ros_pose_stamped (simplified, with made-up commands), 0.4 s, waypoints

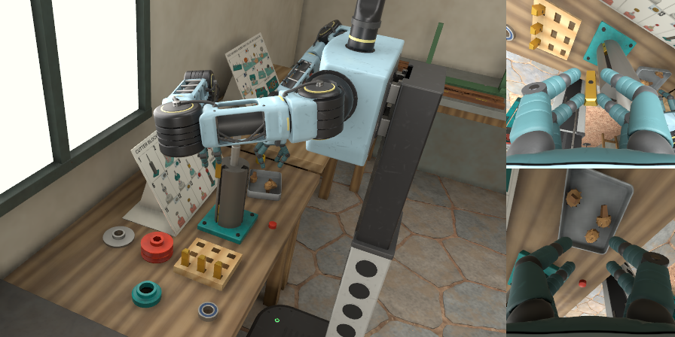R 295 -246 131, 0 0 -100, -81 -59 0, 44, tips 19 -30 131, 19 30 131, -19 30 131, -19 -30 131. L 370 75 288, -18 -8 -98, 44 -90 0, 23, tips 19 20 131, 19 -20 131, -19 -14 129, -19 15 129. Base. Camera -81 1073 954, 26 -80 -53, -92 -37 11
right_pose: {position: {x: 0.2952, y: -0.2465, z: 0.1308}, orientation: {x: 0.891, y: -0.455, z: -0.002, w: 0.001}}
right_gripper: {position: 0.0440}
right_thumb: {thumb_x: 0.0186, thumb_y: -0.0299, thumb_z: 0.1313}
right_index: {index_x: 0.0186, index_y: 0.0303, index_z: 0.1313}
right_middle: {middle_x: -0.0186, middle_y: 0.0298, middle_z: 0.1310}
right_ring: {ring_x: -0.0186, ring_y: -0.0298, ring_z: 0.1308}
left_pose: {position: {x: 0.3703, y: 0.0755, z: 0.2884}, orientation: {x: 0.969, y: 0.227, z: -0.098, w: 0.021}}
left_gripper: {position: 0.0230}
left_thumb: {thumb_x: 0.0186, thumb_y: 0.0196, thumb_z: 0.1309}
left_index: {index_x: 0.0186, index_y: -0.0196, index_z: 0.1312}
left_middle: {middle_x: -0.0186, middle_y: -0.0140, middle_z: 0.1292}
left_ring: {ring_x: -0.0186, ring_y: 0.0148, ring_z: 0.1294}
base: {forward: 0.0000, left: 0.0000, turn_left: 0.000}

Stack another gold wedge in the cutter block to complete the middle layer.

right_pose: {position: {x: 0.2952, y: -0.2465, z: 0.1308}, orientation: {x: 0.891, y: -0.455, z: -0.001, w: 0.001}}
right_gripper: {position: 0.0442}
right_thumb: {thumb_x: 0.0186, thumb_y: -0.0297, thumb_z: 0.1313}
right_index: {index_x: 0.0186, index_y: 0.0301, index_z: 0.1313}
right_middle: {middle_x: -0.0186, middle_y: 0.0300, middle_z: 0.1314}
right_ring: {ring_x: -0.0186, ring_y: -0.0301, ring_z: 0.1308}
left_pose: {position: {x: 0.3683, y: 0.0374, z: 0.3134}, orientation: {x: 0.865, y: 0.491, z: -0.090, w: 0.049}}
left_index: {index_x: 0.0186, index_y: -0.0195, index_z: 0.1312}
left_middle: {middle_x: -0.0186, middle_y: 0.0015, middle_z: 0.1223}
left_ring: {ring_x: -0.0186, ring_y: -0.0010, ring_z: 0.1225}
base: {forward: 0.0000, left: 0.0001, turn_left: 0.000}
